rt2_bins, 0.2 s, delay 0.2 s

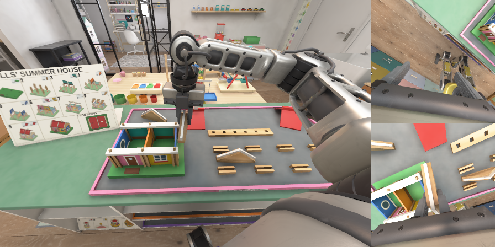R 404 -166 168, 0 0 -100, -54 -84 0, 21. L 243 322 319, 0 0 -100, 0 -100 0, 110. Base. Head -25 42. Camera 116 -36 437, 67 -31 -67, -42 -91 0

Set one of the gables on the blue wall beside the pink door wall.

0 140 162 128 128 128 134 254 128 128 128 128 128 128 0 128 128 128 128 128
